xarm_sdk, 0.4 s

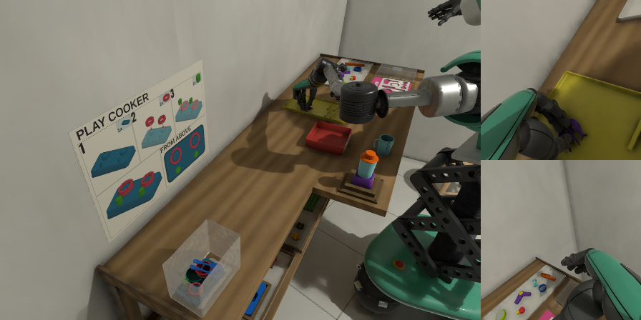R 430 -342 306, 60 48 -64, 69 -72 10, 96, tips 15 -12 123, 21 106 124, 4 106 125, -13 107 122, -28 104 102. L 618 203 20, -1 1 -100, -98 18 1, 9, tips 15 -36 124, 24 -59 125, 6 -59 125, -10 -41 63, -22 -39 57. Base. Camera -141 1201 650, 61 -52 -60, -65 -76 0
right.set_servo_cartesian([429.6, -342.3, 306.0, 171.5, -49.5, 50.2])
right.set_gripper_position(850)
right.move_thumb(15.0, -12.0, 123.1)
right.move_index(21.1, 105.7, 124.2)
right.move_middle(4.0, 106.3, 125.3)
right.move_ring(-12.5, 106.7, 121.6)
right.move_little(-28.1, 104.4, 102.2)
left.set_servo_cartesian([617.6, 203.1, 19.7, 179.2, 0.3, -100.2])
left.set_gripper_position(76)
left.move_thumb(15.4, -35.6, 123.7)
left.move_index(23.7, -58.9, 125.2)
left.move_middle(6.3, -59.5, 125.0)
left.move_ring(-10.2, -40.8, 63.1)
left.move_little(-21.7, -39.4, 57.1)
base.move(0.0, 0.0, 0.0)

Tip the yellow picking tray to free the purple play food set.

right.set_servo_cartesian([429.7, -342.3, 306.0, 171.5, -49.5, 50.2])
right.move_thumb(14.9, -12.0, 123.1)
left.set_servo_cartesian([608.1, 196.6, 19.8, 179.4, -0.2, -117.5])
left.set_gripper_position(88)
left.move_thumb(14.9, -35.1, 123.8)
left.move_index(23.8, -59.1, 125.2)
left.move_middle(6.3, -60.3, 125.0)
left.move_ring(-10.2, -40.8, 64.4)
left.move_little(-21.1, -39.3, 57.6)
